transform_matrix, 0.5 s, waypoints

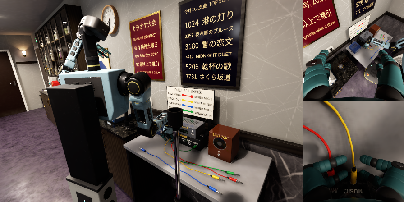R 453 -229 15, 1 -1 -100, 30 95 0, 24, tips 19 -20 109, 19 20 109, -19 20 109, -19 -20 109. L 467 267 696, 33 -68 -66, -90 -43 0, 112, tips 19 66 131, 19 -66 131, -19 -66 131, -19 66 131. Base. Camera -527 -589 651, 86 43 -28, 42 -90 -8
right matrix: -0.953 0.302 0.011 0.453 0.302 0.953 -0.005 -0.229 -0.012 -0.002 -1.000 0.015; gripper: 0.024; thumb: 0.019 -0.020 0.109; index: 0.019 0.020 0.109; middle: -0.019 0.020 0.109; ring: -0.019 -0.020 0.109
left matrix: 0.284 -0.901 0.328 0.467 -0.594 -0.434 -0.678 0.267 0.753 -0.002 -0.658 0.696; gripper: 0.112; thumb: 0.019 0.066 0.131; index: 0.019 -0.066 0.131; middle: -0.019 -0.066 0.131; ring: -0.019 0.066 0.131
base: 0.000 0.000 0.000

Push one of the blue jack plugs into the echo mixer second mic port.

right matrix: -0.973 0.090 0.213 0.418 0.109 0.991 0.077 -0.206 -0.205 0.098 -0.974 0.054; gripper: 0.038; thumb: 0.019 -0.027 0.112; index: 0.019 0.028 0.112; middle: -0.019 0.027 0.112; ring: -0.019 -0.028 0.112
left matrix: 0.284 -0.901 0.328 0.468 -0.594 -0.434 -0.678 0.267 0.753 -0.002 -0.658 0.696
